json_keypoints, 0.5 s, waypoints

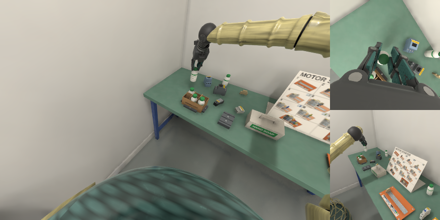R 893 68 211, 41 13 -90, 31 -95 1, 27. Base. Camera 126 27 557, 65 22 -73, 33 -95 0
{"arm": {"points": [843.6, 52.1, 318.9, 885.9, 90.0, 210.6, 900.6, 45.6, 210.9]}, "base": [0.0, 0.0, 0.000]}

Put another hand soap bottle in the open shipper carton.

{"arm": {"points": [758.9, -12.7, 357.7, 802.4, 22.0, 249.5, 814.9, -16.9, 249.7]}}
